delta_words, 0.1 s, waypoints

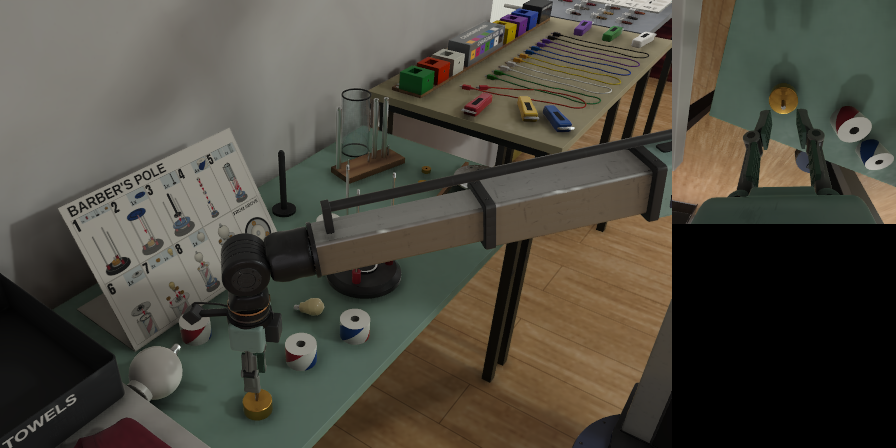R -130 807 747, 0 100 0, 12 0 99, 32. Base. Camera 893, 0 56 83, 100 0 0

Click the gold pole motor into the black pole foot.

R down 31 B501500500
